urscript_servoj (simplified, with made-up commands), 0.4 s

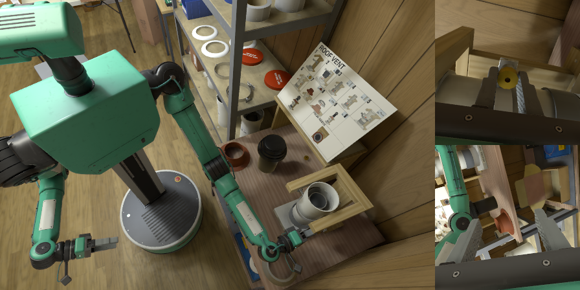R joints -35 3 26 134 80 -88 16, 286 -220 922, 38 81 -44, -22 -38 -90, 68. L joints 37 1 -14 46 -82 -80 11, 757 394 912, 34 94 0, 3 -1 -100, 24. Torso joints 735. Base. Camera 665 -17 1813, -43 35 -83, 65 76 -1
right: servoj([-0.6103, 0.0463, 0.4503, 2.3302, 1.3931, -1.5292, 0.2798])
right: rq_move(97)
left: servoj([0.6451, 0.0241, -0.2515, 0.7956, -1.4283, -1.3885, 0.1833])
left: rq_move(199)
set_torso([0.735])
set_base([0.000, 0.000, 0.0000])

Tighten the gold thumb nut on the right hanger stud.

right: servoj([-0.6086, 0.0469, 0.4496, 2.3295, 1.3923, -1.5293, 0.2814])
left: servoj([0.6474, 0.0389, -0.2884, 0.7960, -1.3955, -1.3932, -0.7196])
left: rq_move(228)
set_base([0.000, 0.000, -0.0004])
